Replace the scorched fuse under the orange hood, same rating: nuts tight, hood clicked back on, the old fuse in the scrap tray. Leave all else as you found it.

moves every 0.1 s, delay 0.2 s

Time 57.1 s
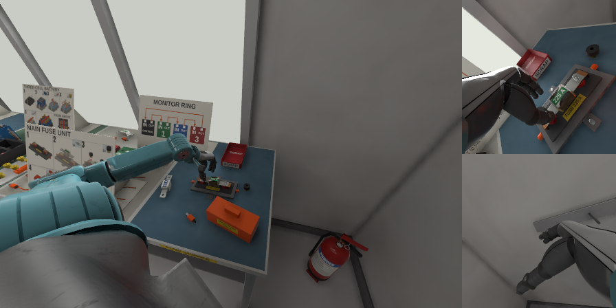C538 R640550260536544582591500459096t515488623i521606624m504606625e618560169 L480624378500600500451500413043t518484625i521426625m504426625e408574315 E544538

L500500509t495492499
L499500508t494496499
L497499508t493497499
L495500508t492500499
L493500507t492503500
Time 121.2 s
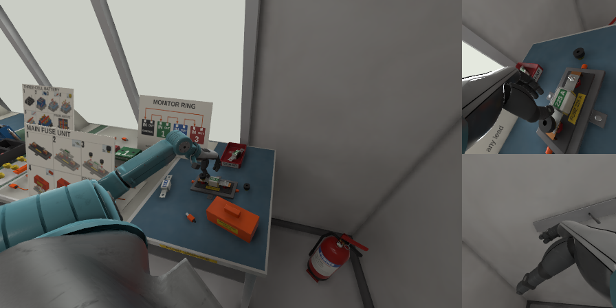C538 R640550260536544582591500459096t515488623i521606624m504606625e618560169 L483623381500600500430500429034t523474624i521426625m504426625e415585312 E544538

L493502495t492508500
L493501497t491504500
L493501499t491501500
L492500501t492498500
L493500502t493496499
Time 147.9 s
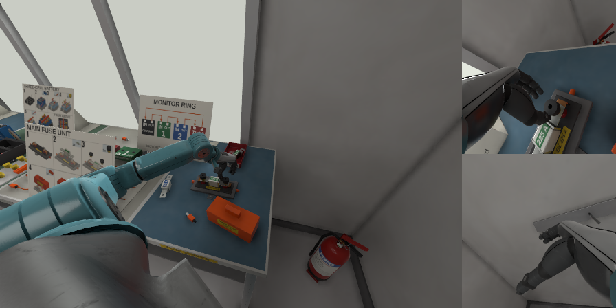C538 R640549260536544582591500459096t515488623i521606624m504606625e618560169 L501624375500600500430500429039t511480624i521425625m504426625e421581322 E544538

L503499501
L505499502t508494499
L507499503t508494499
L509499502t509494499
L510499501
L510499499t510495500
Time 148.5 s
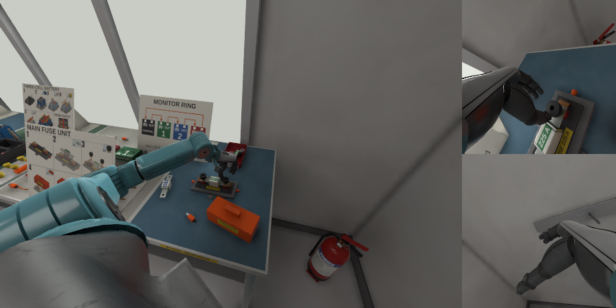C538 R640549260536544582591500459096t515488623i521606624m504606625e618560169 L501624377499600500430500429040t512481624i521425625m504426625e422581322 E544538

L509500497
L509500494t509499500
L508501493t508503500
L505501493t506507501
L503502492t503509501
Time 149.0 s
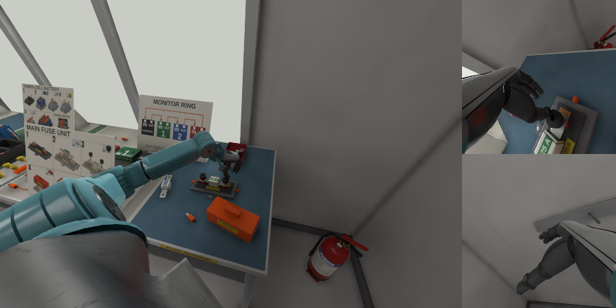C538 R640549260536544582591500459096t515488623i521606624m504606625e618560169 L505623377500600500429500429031t517472623i521425625m504426625e425582323 E544538

L502502492t501511502
L500502492t498512502
L498502492t496512501
L496501493t494511501
L494501494t493509500
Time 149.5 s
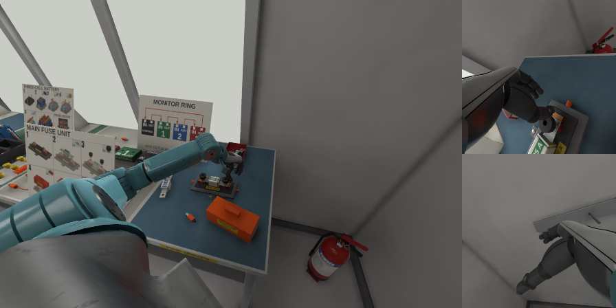C538 R640549260536544582591500459096t515488623i521606624m504606625e618560169 L507623374500600500430500429035t523476624i521425625m504426625e426584323 E544538

L493501496t492507500
L493501497t492505500
L492500498t492503500
L492500500t492501500
L492500502t493498499
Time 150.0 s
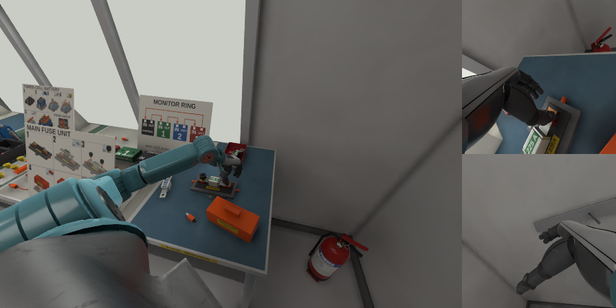C538 R640549260536544582591500459096t515488623i521606624m504606625e618560169 L505624371500600500430500429045t519485625i521425625m504426625e423583322 E544538

L492500504t494497499
L493500505t495495499
L495500506t496494500
L496499507t497493500
L497499507t499492500
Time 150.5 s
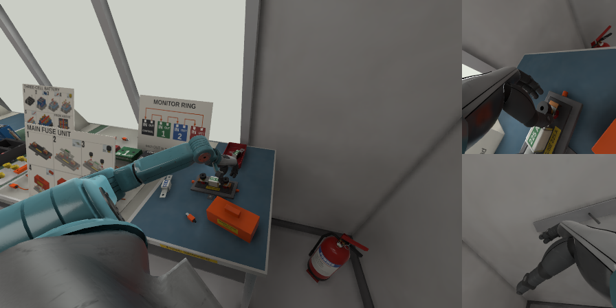C538 R640549260536544582591500459096t515488623i521606624m504606625e618560169 L502624371500600500430500429046t513487624i521425625m504426625e420581321 E544538

L499499508t500492499
L501500508t501492499
L503500507t502492499
L505499506t503492499
L506499505t504492499
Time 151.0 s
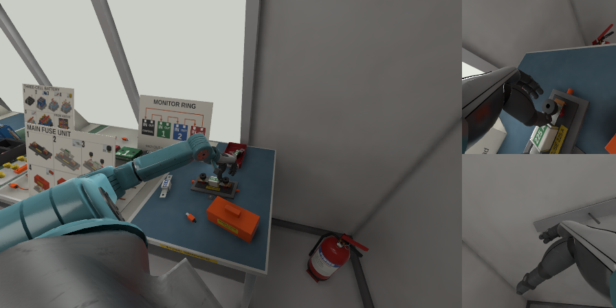C538 R640549260536544582591500459096t515488623i521606624m504606625e618560169 L500624375500600500430500429043t511484624i521425625m504426625e421580322 E544538

L507499504t505492499
L508499502t507493500
L509499500t507494500
L509500498t508496500
L509500495t509498500
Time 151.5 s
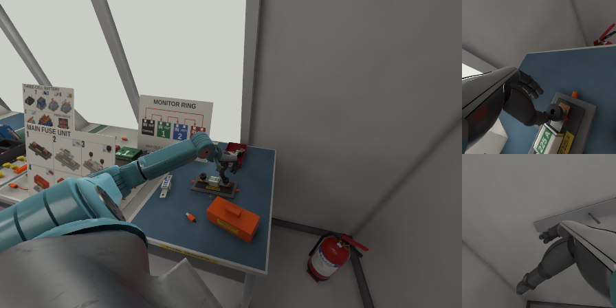C538 R640549260536544582591500459096t515488623i521606624m504606625e618560169 L503624377500600500430500429038t510479624i521425625m504426625e424581323 E544538

L507501493t509502501
L506501492t509505501
L504502492t507509502
L502503491t505511502
L500502491t502513502
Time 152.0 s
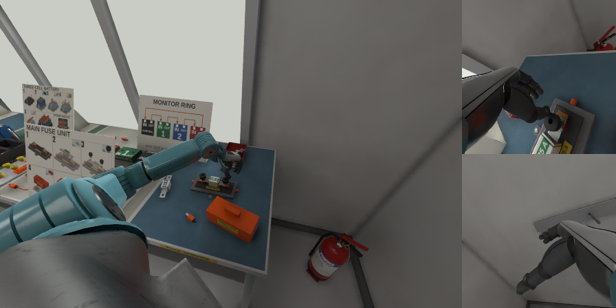C538 R640549260536544582591500459096t515488623i521606624m504606625e618560169 L506623376500600500430500429029t517470623i521425625m504426625e426583323 E544538

L498502492t499513501
L496502493t496513501
L494502494t494511501
L493501496t493508500
L493500497t493505500
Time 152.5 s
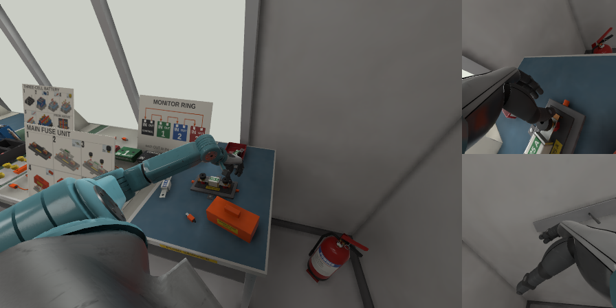C538 R640549260536544582591500459096t515488623i521606624m504606625e618560169 L507624372500600500430500429039t523480624i521425625m504426625e425584322 E544538

L493500498t492503500
L492500500t492501500
L492500501t493499499
L492500503t494497499
L493500505t495495499
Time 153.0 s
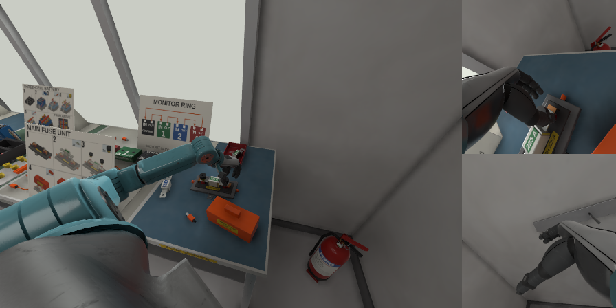C538 R640549260536544582591500459096t515488623i521606624m504606625e618560169 L504624371500600500430500429047t517487625i521425625m504426625e422582321 E544538

L495499506t496494499
L496499507t497493500
L497499508t499492500
L499499508t500492500
L501499507t501492499
